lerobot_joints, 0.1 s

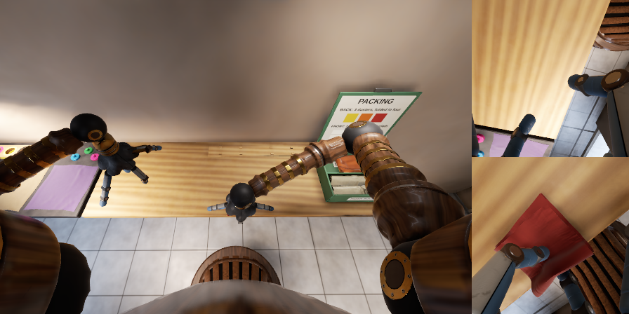R joints 26 70 -129 127 -139 79 116, 377 -19 24, 15 0 -99, -99 0 -15, 15, tips 0 -16 179, 144 0 159, 0 19 179, -142 0 161. L joints 89 75 -101 131 -109 92 -77, 461 415 207, 0 -1 -100, -50 -86 0, 79, tips 0 50 179, 146 0 157, 0 -49 179, -146 0 157. Torso joints 459. Base. Head 0 56. Camera 107 3 872, 56 0 -83, 0 -100 0
{"right_j1.pos": 25.9, "right_j2.pos": 69.6, "right_j3.pos": -128.8, "right_j4.pos": 127.2, "right_j5.pos": -139.1, "right_j6.pos": 79.0, "right_j7.pos": 116.1, "right_grip.pos": 8, "right_thumb_x.pos": 0.0, "right_thumb_y.pos": -15.8, "right_thumb_z.pos": 179.2, "right_index_x.pos": 144.2, "right_index_y.pos": 0.0, "right_index_z.pos": 159.2, "right_middle_x.pos": -0.2, "right_middle_y.pos": 19.2, "right_middle_z.pos": 179.3, "right_ring_x.pos": -141.9, "right_ring_y.pos": 0.0, "right_ring_z.pos": 161.3, "left_j1.pos": 88.8, "left_j2.pos": 74.6, "left_j3.pos": -101.0, "left_j4.pos": 131.0, "left_j5.pos": -108.8, "left_j6.pos": 91.6, "left_j7.pos": -76.8, "left_grip.pos": 41, "left_thumb_x.pos": 0.0, "left_thumb_y.pos": 49.6, "left_thumb_z.pos": 178.8, "left_index_x.pos": 145.8, "left_index_y.pos": 0.0, "left_index_z.pos": 157.4, "left_middle_x.pos": 0.1, "left_middle_y.pos": -49.5, "left_middle_z.pos": 179.0, "left_ring_x.pos": -146.2, "left_ring_y.pos": -0.1, "left_ring_z.pos": 157.4, "t1.pos": 459.3, "forward.pos": 0.0, "left.pos": 0.0, "turn_left.pos": 0.0, "pan.pos": -0.1, "tilt.pos": 56.0}

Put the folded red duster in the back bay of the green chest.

{"right_j1.pos": 25.8, "right_j2.pos": 69.5, "right_j3.pos": -128.9, "right_j4.pos": 127.5, "right_j5.pos": -139.7, "right_j6.pos": 79.5, "right_j7.pos": 116.5, "right_grip.pos": 3, "right_thumb_x.pos": 0.0, "right_thumb_y.pos": -12.5, "right_thumb_z.pos": 179.1, "right_index_x.pos": 146.0, "right_index_y.pos": 0.0, "right_index_z.pos": 157.6, "right_middle_x.pos": -0.2, "right_middle_y.pos": 13.2, "right_middle_z.pos": 179.3, "right_ring_x.pos": -145.7, "right_ring_y.pos": 0.0, "right_ring_z.pos": 157.6, "left_j1.pos": 88.8, "left_j2.pos": 74.6, "left_j3.pos": -101.0, "left_j4.pos": 131.0, "left_j5.pos": -108.8, "left_j6.pos": 91.6, "left_j7.pos": -76.8, "left_grip.pos": 41, "left_thumb_x.pos": 0.0, "left_thumb_y.pos": 49.6, "left_thumb_z.pos": 178.8, "left_index_x.pos": 146.1, "left_index_y.pos": 0.0, "left_index_z.pos": 157.1, "left_middle_x.pos": 0.1, "left_middle_y.pos": -49.6, "left_middle_z.pos": 179.0, "left_ring_x.pos": -145.6, "left_ring_y.pos": -0.1, "left_ring_z.pos": 157.2, "t1.pos": 459.4, "forward.pos": 0.1, "left.pos": 0.0, "turn_left.pos": 0.0, "pan.pos": 0.0, "tilt.pos": 56.0}
